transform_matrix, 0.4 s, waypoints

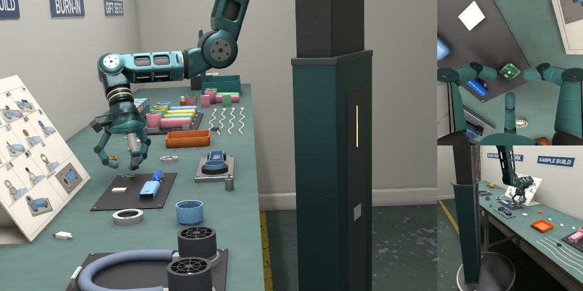R 284 297 31, 0 0 -100, 85 -53 0, 46, tips 0 -32 136, 27 15 137, -27 16 136. Base. Camera -669 1327 379, 54 -81 -21, -84 -55 -5
matrix: 0.525 0.851 0.003 0.284 0.851 -0.525 -0.001 0.297 0.001 0.003 -1.000 0.031; gripper: 0.046; thumb: 0.000 -0.032 0.136; index: 0.027 0.015 0.137; middle: -0.027 0.016 0.136
base: 0.000 0.000 0.000

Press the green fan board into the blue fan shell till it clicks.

matrix: 0.520 0.854 0.005 0.283 0.854 -0.520 0.001 0.298 0.004 0.004 -1.000 0.009; gripper: 0.020; thumb: 0.000 -0.017 0.136; index: 0.014 0.008 0.136; middle: -0.015 0.009 0.136
